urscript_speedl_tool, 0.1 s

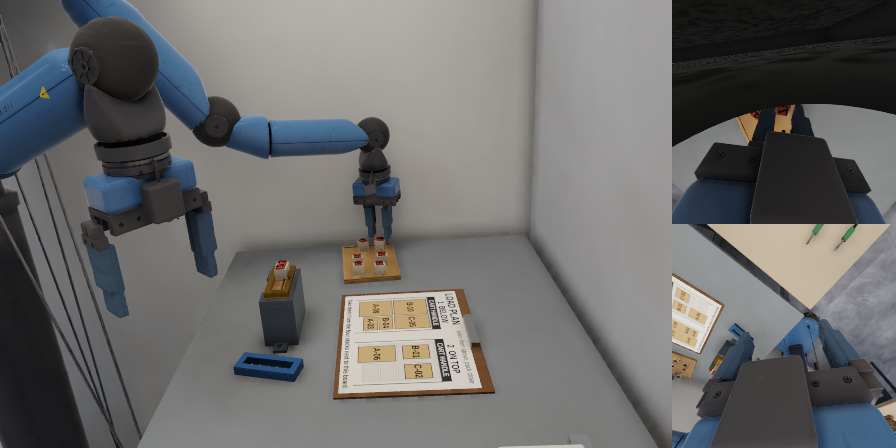R -203 263 548, 0 100 0, -70 0 -71, 94. L 55 507 1231, 2 100 7, 94 0 -35, 26. Base. Camera 557, -3 36 93, 100 9 0

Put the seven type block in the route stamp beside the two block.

speedl(in_tool([0.000, 0.000, 0.000, 0.00, 0.00, 0.00]), a=5) # right
rq_move(0) # right
speedl(in_tool([-0.007, -0.001, 0.059, 0.00, 0.00, 0.00]), a=5) # left
rq_move(185) # left
set_base([0.000, 0.000, 0.00])
